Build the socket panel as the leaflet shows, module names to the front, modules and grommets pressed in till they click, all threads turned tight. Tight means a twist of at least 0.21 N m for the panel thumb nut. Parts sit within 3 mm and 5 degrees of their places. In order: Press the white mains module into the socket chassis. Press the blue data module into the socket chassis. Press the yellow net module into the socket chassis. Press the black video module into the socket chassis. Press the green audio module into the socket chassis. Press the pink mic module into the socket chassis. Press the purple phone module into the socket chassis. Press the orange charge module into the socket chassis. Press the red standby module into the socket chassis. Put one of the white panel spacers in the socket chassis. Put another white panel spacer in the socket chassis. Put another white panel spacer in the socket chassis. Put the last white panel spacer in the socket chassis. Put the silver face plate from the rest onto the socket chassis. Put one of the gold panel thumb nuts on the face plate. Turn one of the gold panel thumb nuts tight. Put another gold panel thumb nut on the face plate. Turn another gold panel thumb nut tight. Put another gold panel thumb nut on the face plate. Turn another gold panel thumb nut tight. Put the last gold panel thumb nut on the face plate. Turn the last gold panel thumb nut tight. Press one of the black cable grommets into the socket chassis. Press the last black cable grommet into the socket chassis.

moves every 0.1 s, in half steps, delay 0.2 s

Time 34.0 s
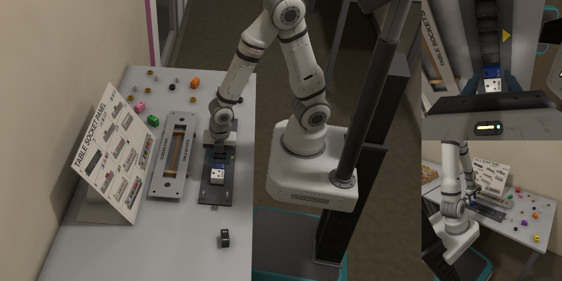C543 R513770514499600500600501493057e557630523

R527490626500490500500
R526494632502490498500
R528498634502490498500
R528500634502492500500
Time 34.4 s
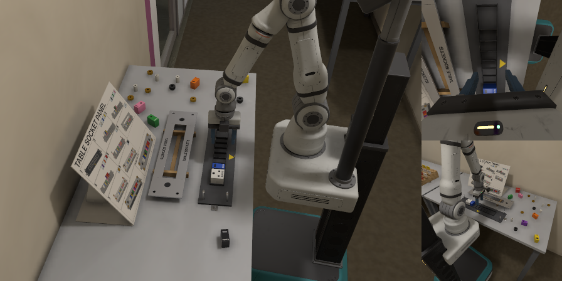C543 R517766538499600499600501499064e564628533

R530502635502492500500
R530502635502492500500
R528504634502492498500
R528506636502492498500
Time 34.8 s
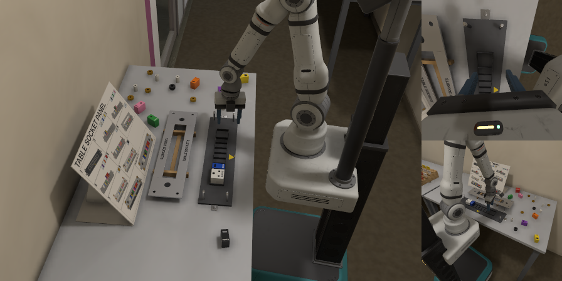C543 R523766566498600500600502505064e566628543

R528506636502490498500
R528508636502490500500
R528508634502492500500
R528510634502492498500
